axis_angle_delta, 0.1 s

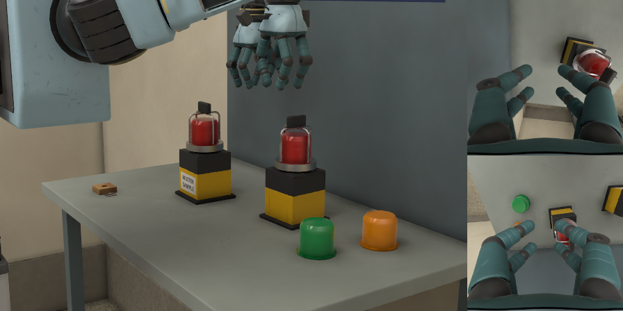R 448 -96 300, 1 1 -100, 4 100 1, 26, tips 19 -21 131, 19 20 131, -19 21 131, -19 -21 131. L 584 214 256, 0 0 -100, -98 -18 0, 33, tips 19 24 131, 19 -25 131, -19 -24 131, -19 24 131. Base. Camera -269 -1104 453, 51 83 -23, 85 -52 0

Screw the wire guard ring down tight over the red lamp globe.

right position: -2.3 -1.8 -0.8; rotation: -0.35 0.93 0.10 0.9; gripper: 2.6; thumb: 0.0 0.0 0.0; index: 0.0 0.0 0.0; middle: 0.0 0.0 0.0; ring: 0.0 0.0 0.0
left position: 0.0 0.0 0.0; rotation: 0.95 -0.31 0.01 0.1; gripper: 3.3; thumb: 0.0 0.0 0.0; index: 0.0 0.0 0.0; middle: 0.0 0.0 0.0; ring: 0.0 0.0 0.0
base: 0.0 0.0 0.0
